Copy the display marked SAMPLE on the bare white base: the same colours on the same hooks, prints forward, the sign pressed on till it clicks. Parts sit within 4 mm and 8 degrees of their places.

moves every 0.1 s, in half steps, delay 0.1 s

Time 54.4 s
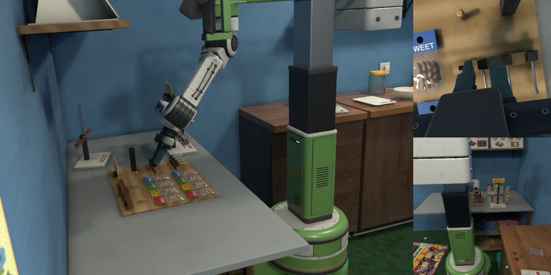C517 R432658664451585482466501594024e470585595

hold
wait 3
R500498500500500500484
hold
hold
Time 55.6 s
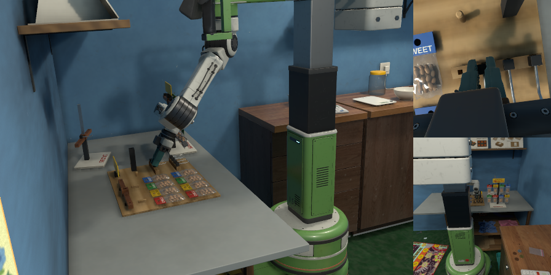C517 R431659664451586482467501594013e470585595

R496456506499500498500
R479444528500502496500
R459440553502506495500
R447438567500506496500e440502550
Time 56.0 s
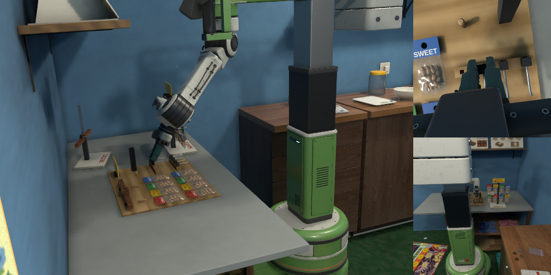C517 R429651666453586482467501594013e467583595

R441438573500506494500e431498560
R440438576500508494500e432494566
R437440575500508494500e434488566
R434446576501508497500e435484569
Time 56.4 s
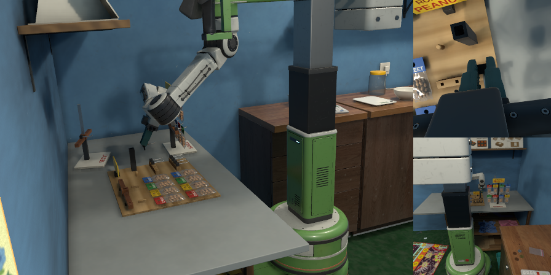C517 R417638681456589484472503596013e453583608

R427456577502506499500e438480570
R421468577502508499500e445478572
R414480576501508502500e451476571
R411494574500508506500e457480571
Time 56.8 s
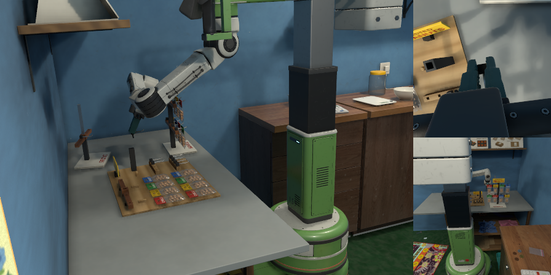C517 R402628698458590487477503597013e440579623

R408504572501508508500e465482568
R401506564501510508500e470480564
R396502557501510508500e473478562
R393494545501510508500e476474557
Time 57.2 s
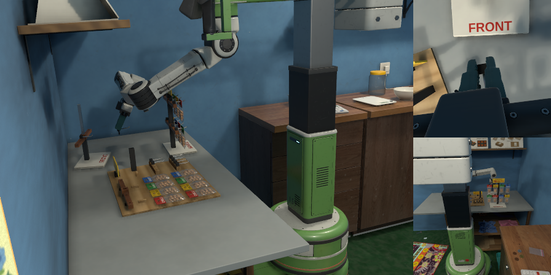C517 R382628713454588490483502598013e431574639

R391486533501512508500e477468550
R387476520500512506500e479464543
R390470510500512504500e480462542
R401470501501510502500e484466536
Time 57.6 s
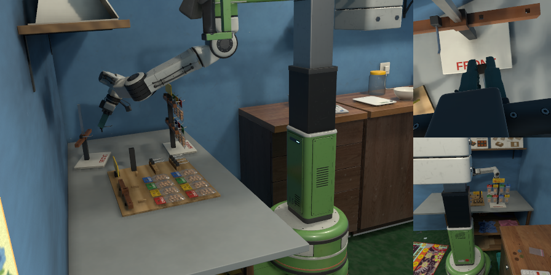C517 R359626721450586494490502599013e426568651

R418480494501508502500e489472530
R449504492
R478524494
R494522496
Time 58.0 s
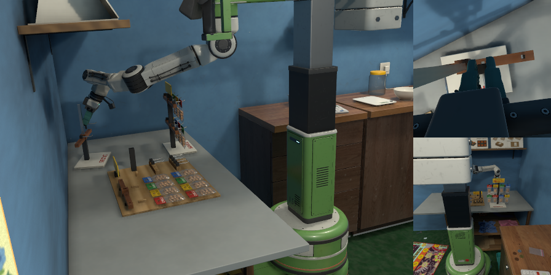C517 R343622722449586497496501600013e424562659

hold
hold
hold
hold
hold
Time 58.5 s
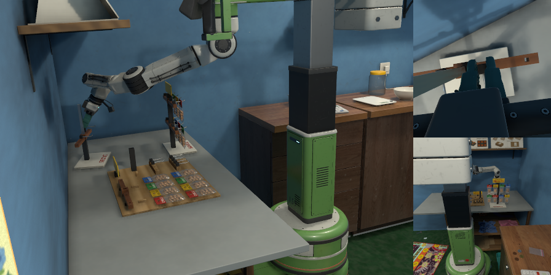C517 R342625721449586497496501600013e424563659

R497504499
R497508497
hold
R499502498
hold
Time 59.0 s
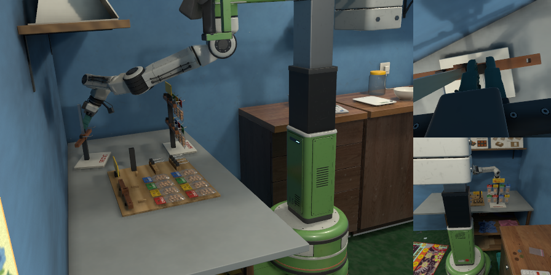C517 R341626721449586497496501600013e424564660

hold
R502504499
R502508499
R502514499
